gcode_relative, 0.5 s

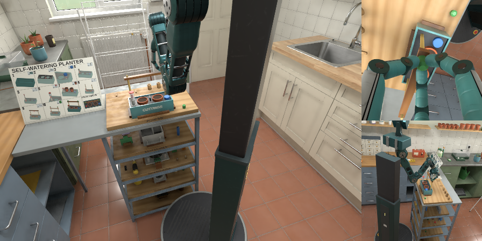R 338 -267 243, 0 0 -100, -49 87 0, 11, tips 0 -13 151, 13 7 152, -12 7 152. Base. Camera -188 588 661, 36 -71 -61, -90 -43 -4

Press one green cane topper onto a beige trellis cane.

G91 G1 X-0.2 Y0.2 Z0.8 A0.0 B0.0 C0.0 S0.0
M100 (thumb) 0.0 -19.2 10.5
M100 (index) 29.5 14.0 20.4
M100 (middle) -29.6 14.0 21.4
